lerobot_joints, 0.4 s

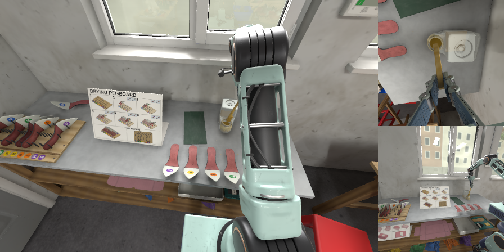R joints -10 47 -16 67 -5 64 85, 658 -62 247, 3 -27 -96, 99 11 0, 13. Torso joints 409. Base. Head 6 49. Camera -2 143 763, 66 7 -75, 10 -99 0
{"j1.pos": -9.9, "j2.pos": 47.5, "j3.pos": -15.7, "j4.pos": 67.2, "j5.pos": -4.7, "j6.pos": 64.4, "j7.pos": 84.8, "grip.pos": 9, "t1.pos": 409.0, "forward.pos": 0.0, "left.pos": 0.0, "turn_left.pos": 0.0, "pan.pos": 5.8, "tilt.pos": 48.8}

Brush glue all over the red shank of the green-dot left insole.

{"j1.pos": -10.4, "j2.pos": 47.3, "j3.pos": -16.0, "j4.pos": 67.0, "j5.pos": -5.0, "j6.pos": 64.9, "j7.pos": 85.2, "grip.pos": 7, "t1.pos": 409.0, "forward.pos": 0.0, "left.pos": 0.1, "turn_left.pos": 0.0, "pan.pos": 5.6, "tilt.pos": 48.7}
